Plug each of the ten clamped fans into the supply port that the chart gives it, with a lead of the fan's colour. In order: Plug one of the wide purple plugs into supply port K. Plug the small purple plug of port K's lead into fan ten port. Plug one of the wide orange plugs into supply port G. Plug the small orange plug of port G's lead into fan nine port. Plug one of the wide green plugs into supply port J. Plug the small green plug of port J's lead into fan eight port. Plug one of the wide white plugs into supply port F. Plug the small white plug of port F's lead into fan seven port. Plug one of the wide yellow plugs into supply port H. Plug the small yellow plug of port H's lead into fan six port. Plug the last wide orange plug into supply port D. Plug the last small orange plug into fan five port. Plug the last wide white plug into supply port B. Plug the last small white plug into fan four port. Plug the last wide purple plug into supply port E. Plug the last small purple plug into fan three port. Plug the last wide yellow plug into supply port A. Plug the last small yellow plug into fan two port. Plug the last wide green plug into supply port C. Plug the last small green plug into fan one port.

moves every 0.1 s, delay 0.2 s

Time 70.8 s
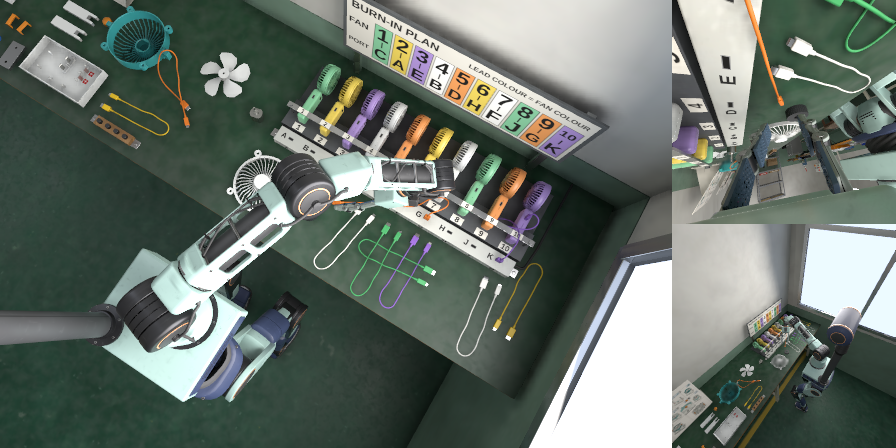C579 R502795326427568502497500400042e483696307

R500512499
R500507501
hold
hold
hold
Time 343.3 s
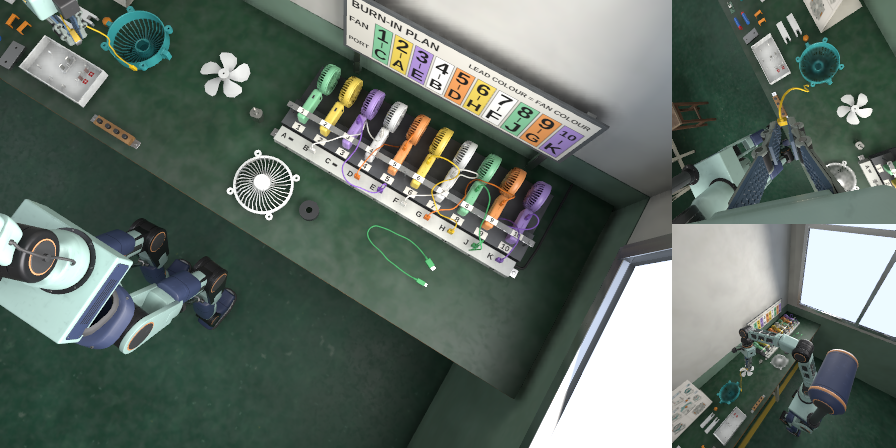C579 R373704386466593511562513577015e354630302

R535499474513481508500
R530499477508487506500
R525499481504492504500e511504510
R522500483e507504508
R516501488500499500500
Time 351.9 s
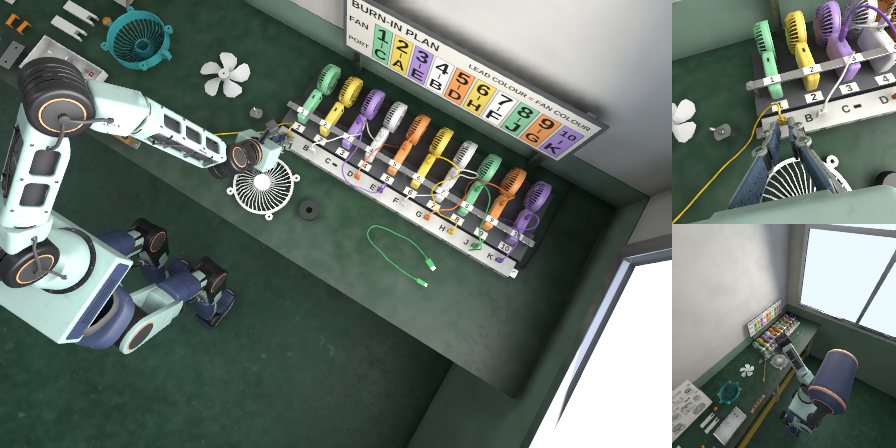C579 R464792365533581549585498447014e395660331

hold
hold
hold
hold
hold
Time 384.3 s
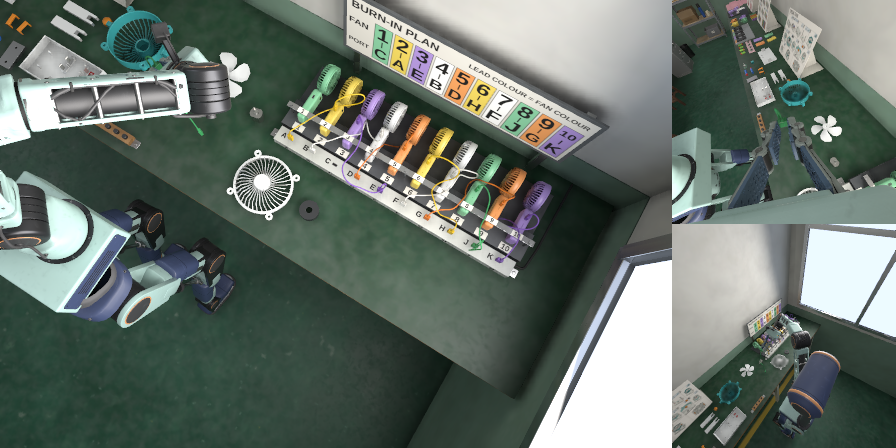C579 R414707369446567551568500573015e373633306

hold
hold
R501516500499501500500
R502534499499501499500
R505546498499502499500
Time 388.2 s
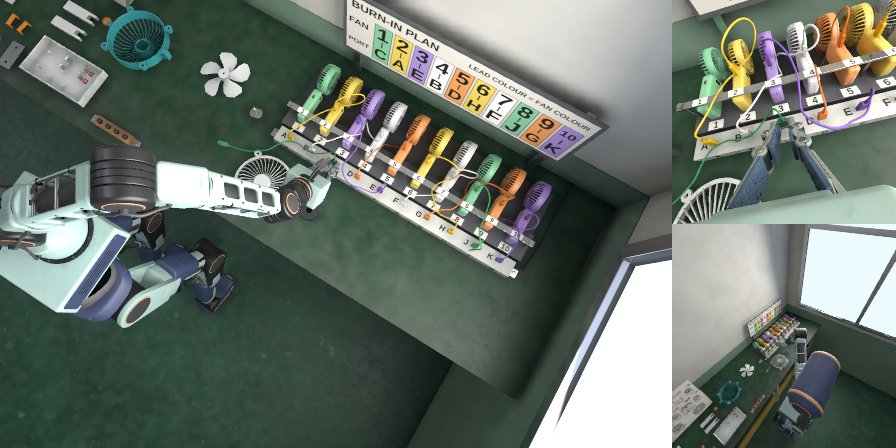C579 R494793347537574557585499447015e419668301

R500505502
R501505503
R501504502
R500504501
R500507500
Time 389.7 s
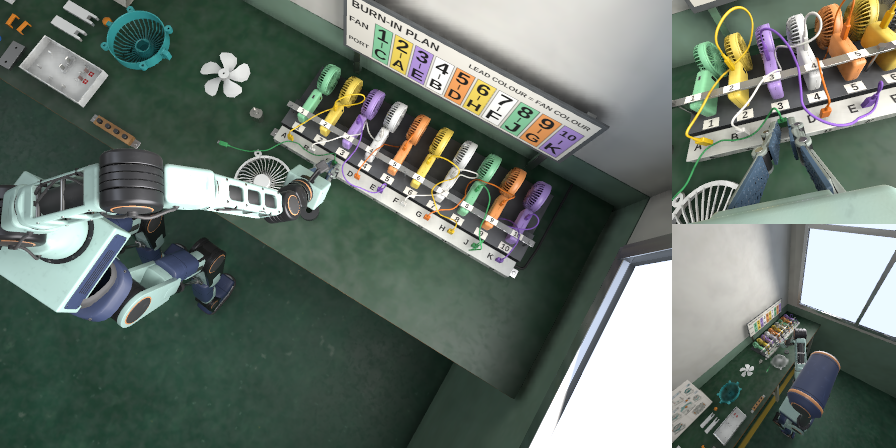C579 R494797348537574556585499447015e420671301

R499498500500500500534
hold
hold
hold
R501501500
hold
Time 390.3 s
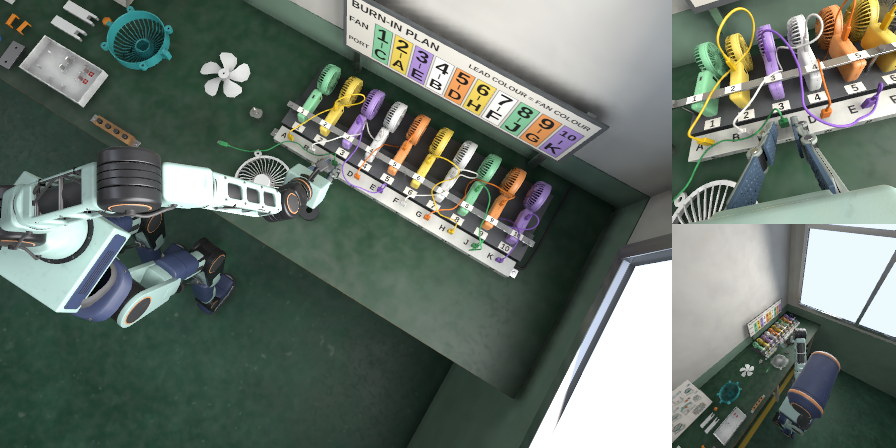C579 R494796348537574556585498447039e420671301

R498494497
R494481492
R486470488499503503500
R475468489496507509500
R466476496494511516500e468465529
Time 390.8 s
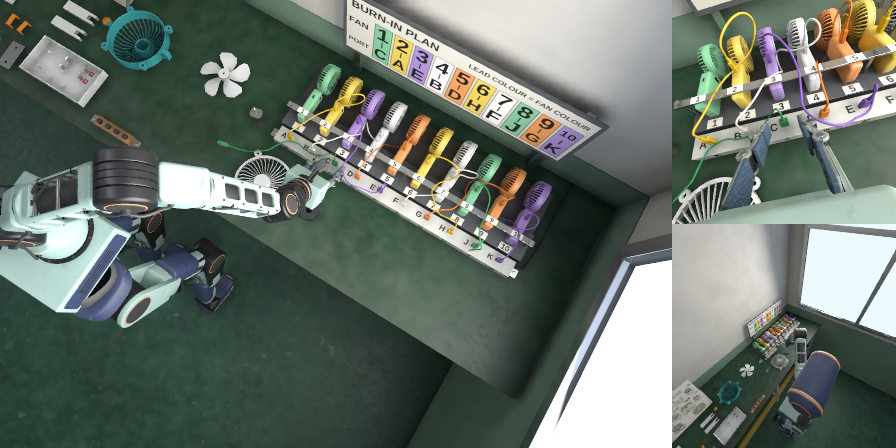C579 R492791346537574556584499446049e416664301

R460488504493514522500e471475543
R457498509493516526500
R453500511493517529500
R453500511493516530500
R452500513493516530500
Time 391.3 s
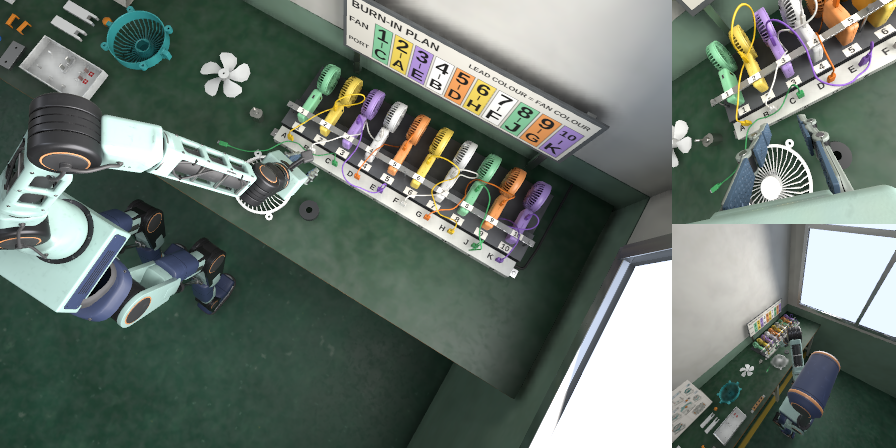C579 R472782346519589540566519427049e401652319

R454501515491515529500
R457501517490515528500
R461501519489515527500
R464501521487515527500
R466501523486515528500e509530530
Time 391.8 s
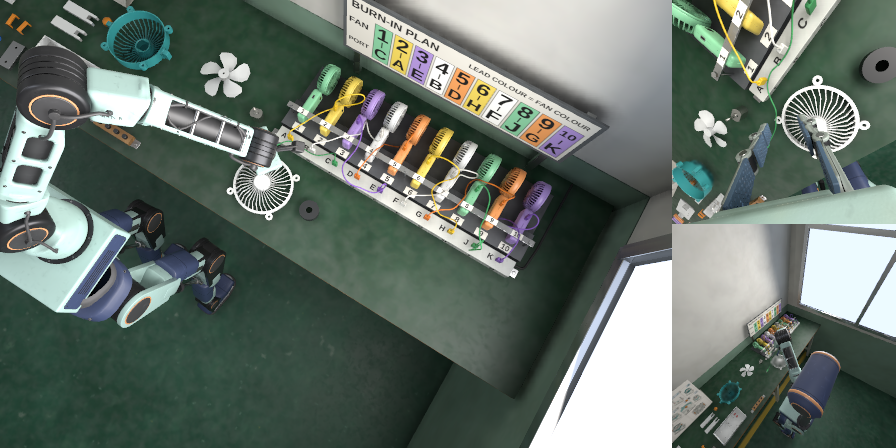C579 R448782353480594527527531409049e398656336

R468501524487516528500e513534525
R470501523490517528500e518535516
R470501523492518530500
R472504522494518529500
R477514516497516523500
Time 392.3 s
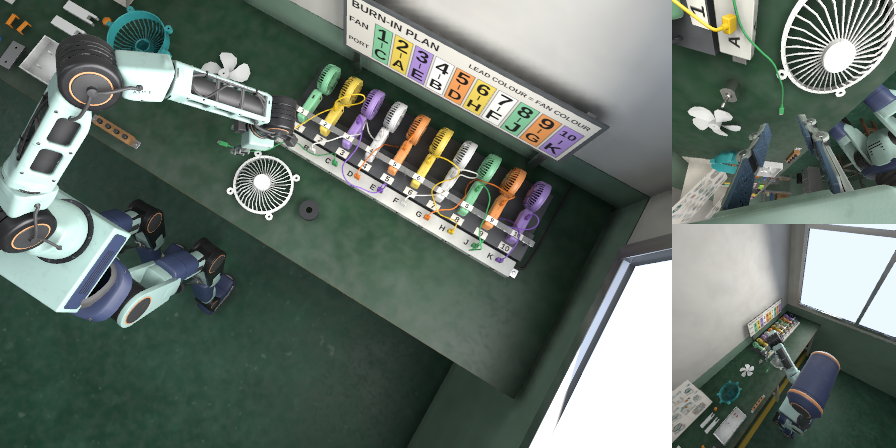C579 R431781365441579518486512402049e405673347

R484522510500511515500
R492521503501506508500
R497516500
R499509499
R500505500
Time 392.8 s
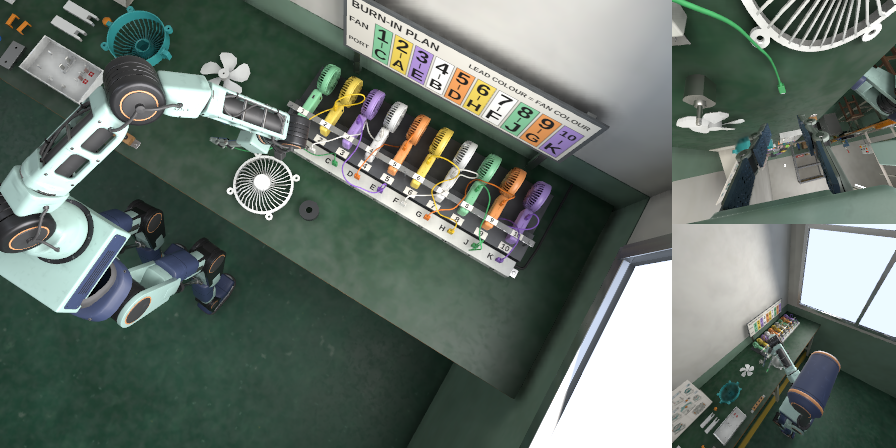C579 R422790371424559529464500407049e413687346

hold
hold
hold
hold
hold
R499514496500500501481
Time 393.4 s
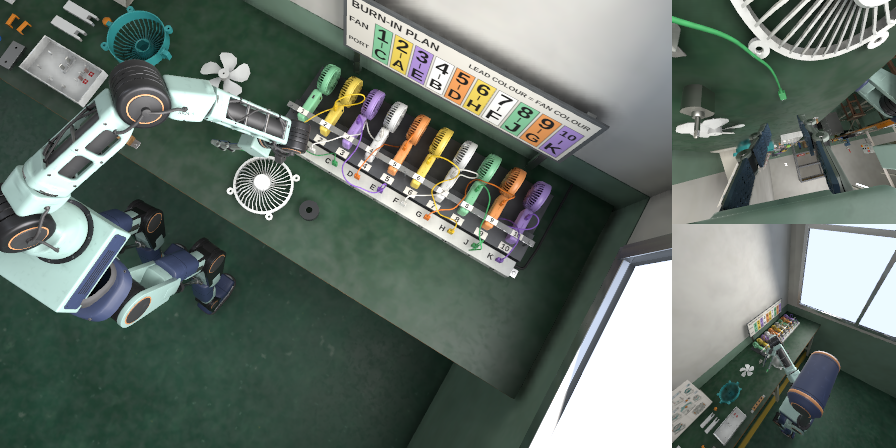C579 R422792371425559529464501407049e413687346

R499527492
R500528493500500501500
R501519497
R500513500500500500500
R500507501
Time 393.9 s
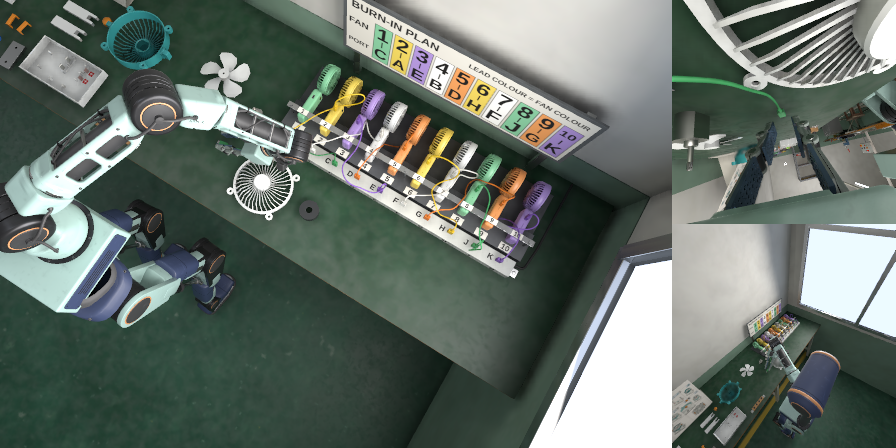C579 R422802368424558529464500407030e417696345

hold
R500500500
hold
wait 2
R500500500500500500470
hold
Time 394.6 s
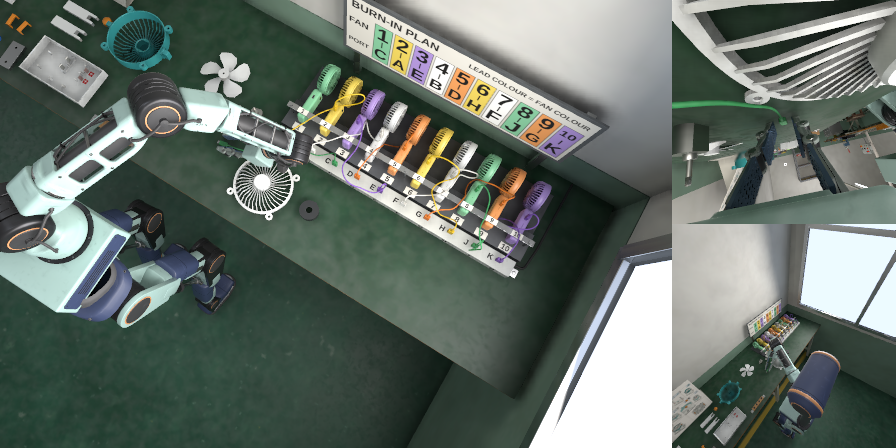C579 R422804369424558529464500407030e417697345

hold
hold
hold
hold
hold
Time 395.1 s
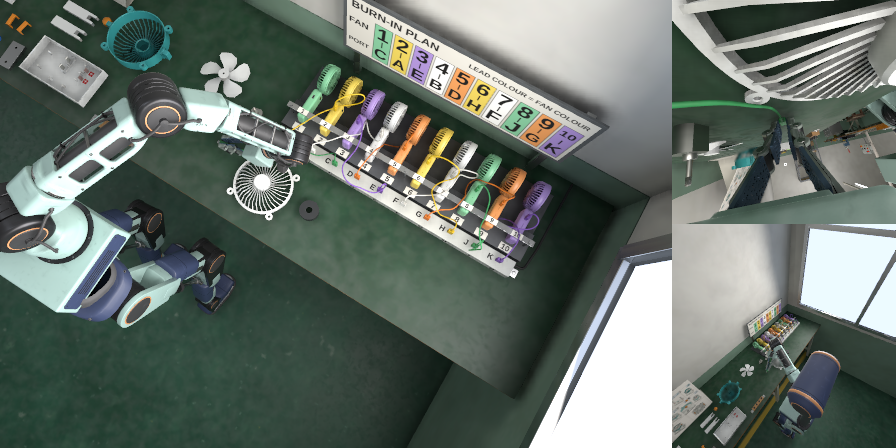C579 R422804369424558529464500407011e417697345

hold
R500492500
R501477500
R504464501499500497500e487469503
R508455503497501493500e480459505
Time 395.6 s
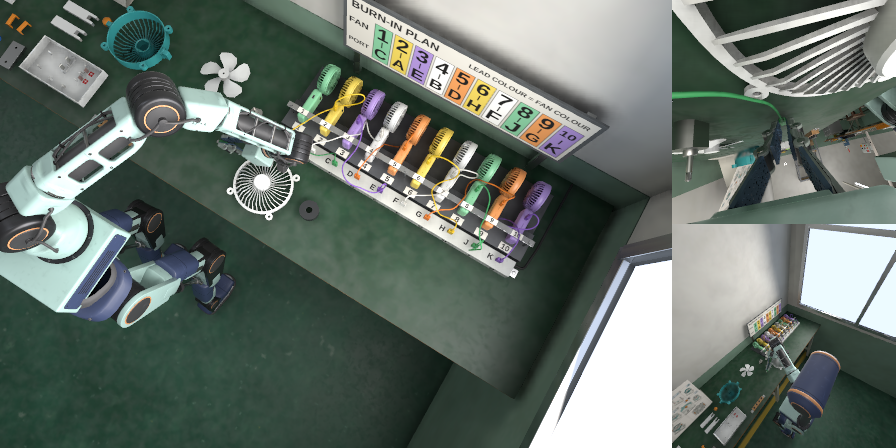C579 R422799369424558529464500407011e416693345

R514451509494502488500
R522450514490503481500
R529450518487504474500
R534450521485505470500
R535451522484505468500
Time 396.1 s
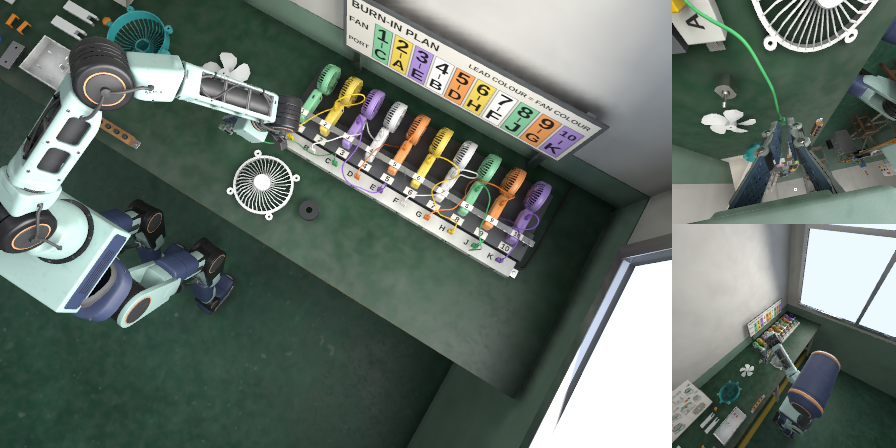C579 R432774374446581523459499409011e398666348

R537450523483505468500
R541455524482505467500e452491522
R548465524481505466500e462509532
R553483524481504468500
R557502522483502470500
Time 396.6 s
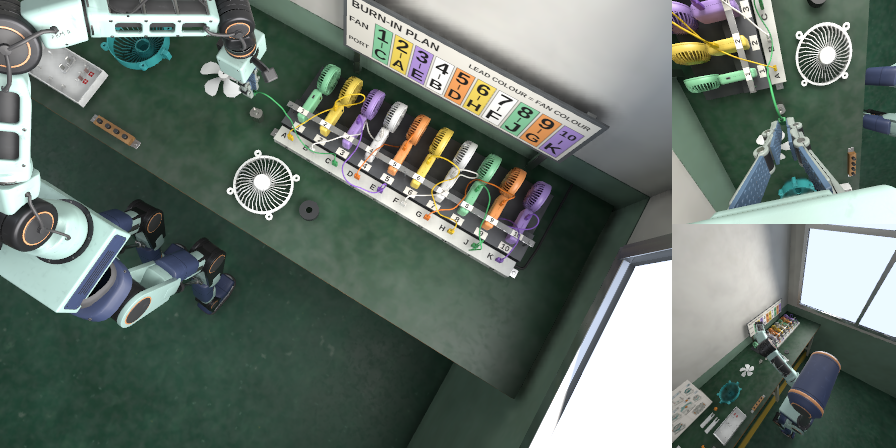C579 R453750386502600495450497414011e372657358

R558520520486501473500
R554531518488500476500
R538539516491500482500
R514544514495499489500
R498544511
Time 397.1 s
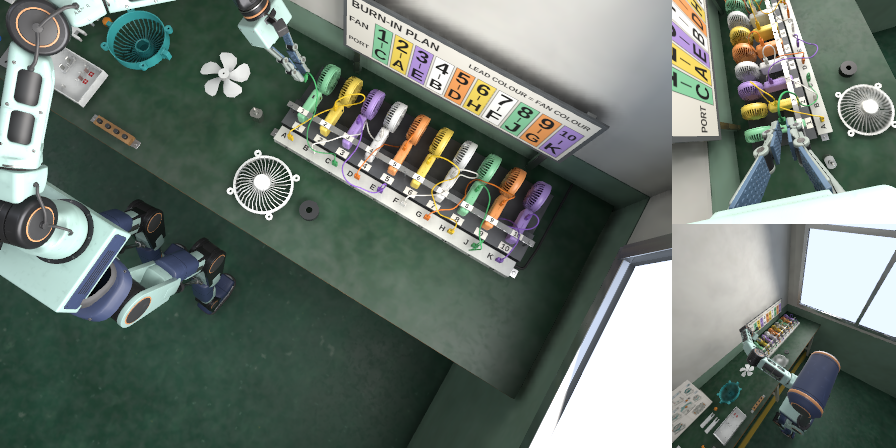C579 R480759396544585471446499416011e373682376

R492541508
R494534504500500500500
R497526501
R498518501
R499511500
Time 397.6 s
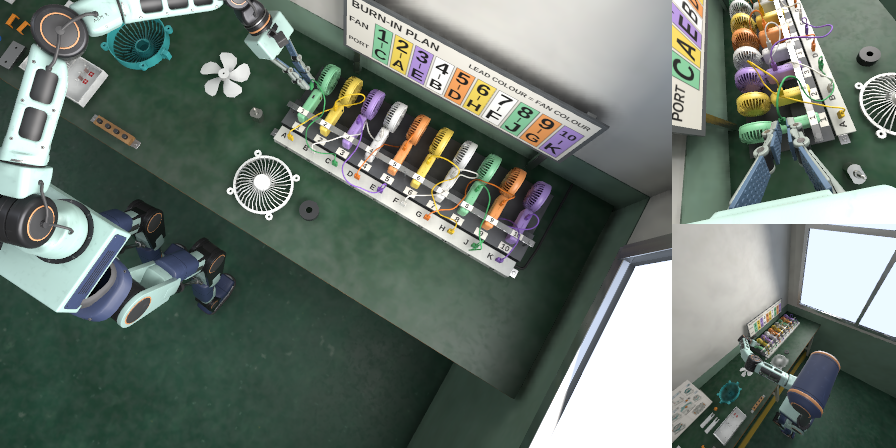C579 R478778400548582470447500415011e371694381

R500506500
hold
R500501500
hold
hold
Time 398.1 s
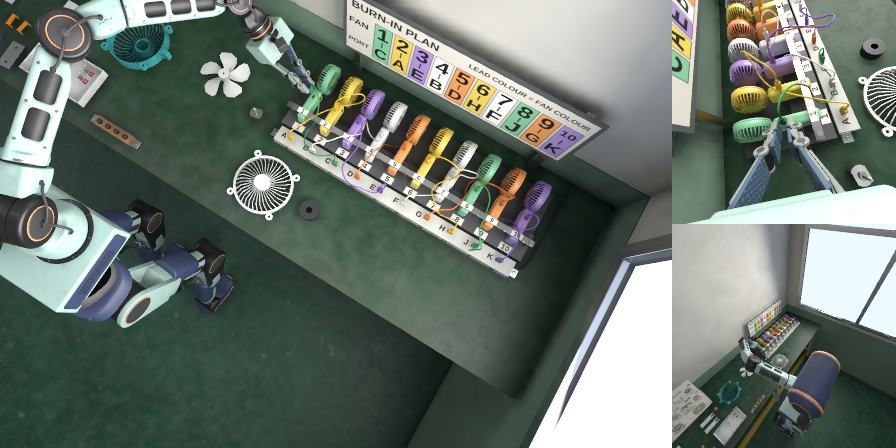C579 R478781400548582470447500415011e371695381

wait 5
R498501499499500498500
R497501499498500496500
R499503499498500496500
R502504498
R502504498
R500503500
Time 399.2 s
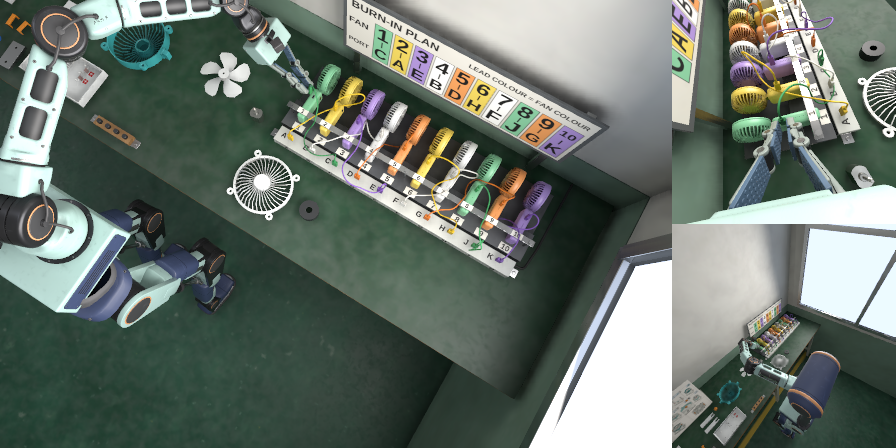C579 R478782399551580468447501415011e369697382

R499505501
R499508501
R500510500
R500513500
hold
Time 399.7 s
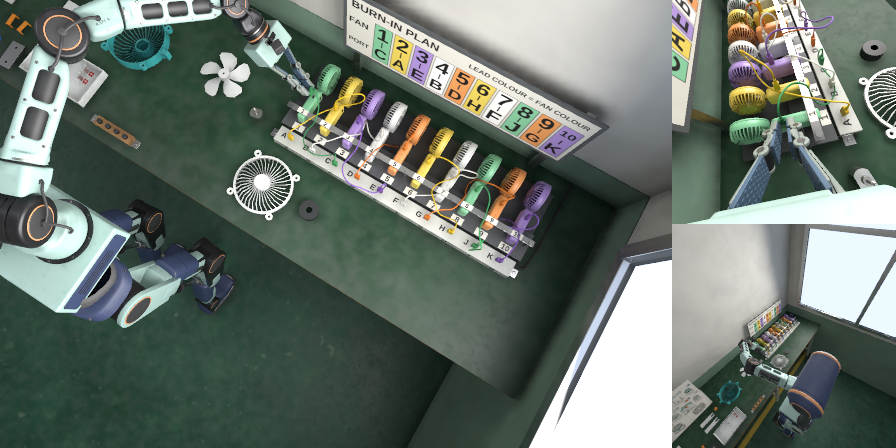C579 R478783399552579468447501415011e368699383

R500512500
R500507500
R500502499
R500501499
hold
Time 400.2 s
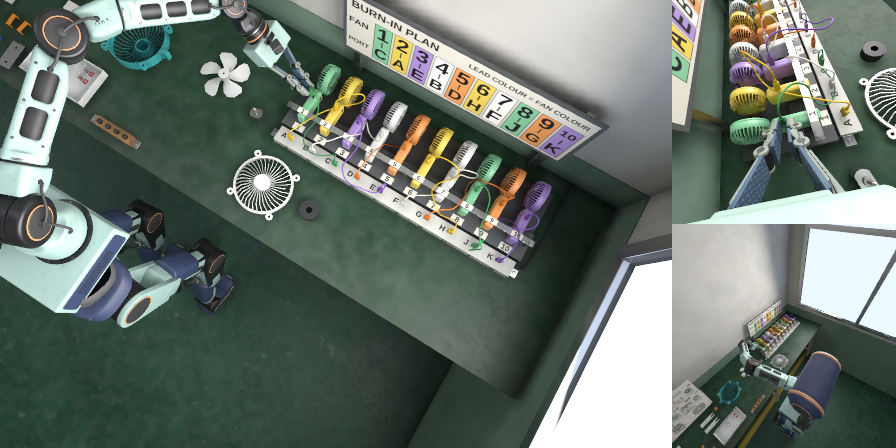C579 R478783399552579468447501415011e368698383

R500501500
hold
R500500500
R499497500
R499494501501500501500
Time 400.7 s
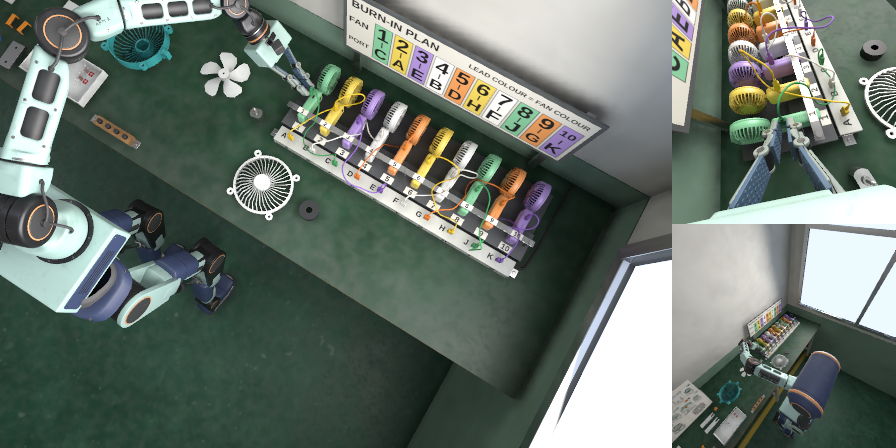C579 R478783399552579468447501415011e369698383

R499493501
R499496501501501501500
R498499501
R499500501500500501500
hold
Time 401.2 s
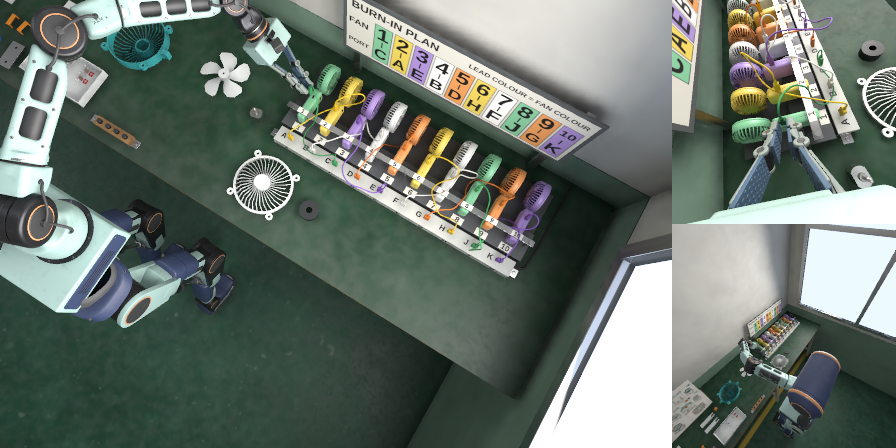C579 R477781400550581469446501416011e369696382

hold
R500500500
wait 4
R499500500500500499500e494503502
R499500501500500498500
R501501500
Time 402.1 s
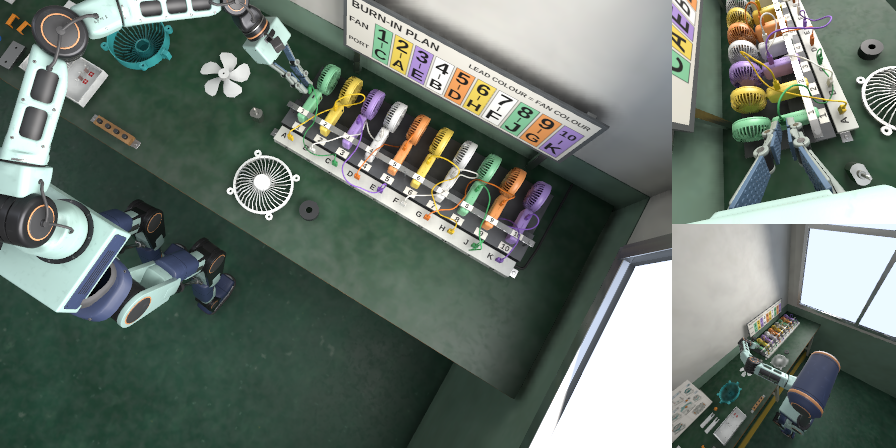C579 R477781400550581469446501416011e368696382

R503503499499500499500
R502504499
R499504500
R499505500
R499508500
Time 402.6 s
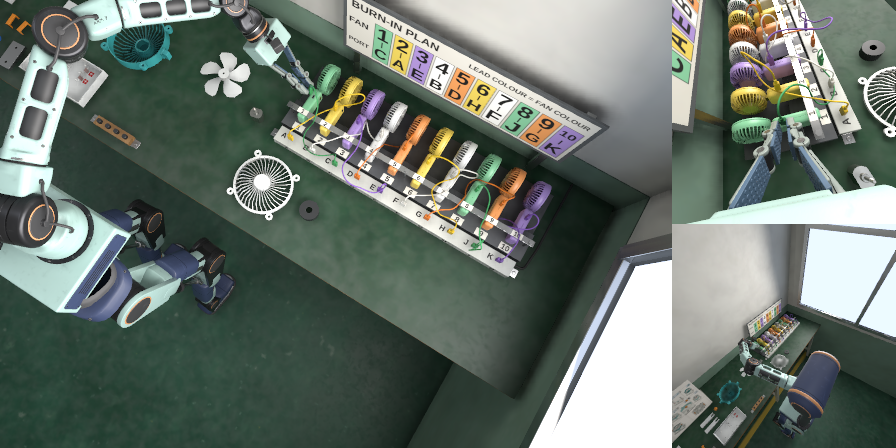C579 R477782400552580468446501416011e368698383

R500509500
R500509500
R501508500
R501506499
R502501499
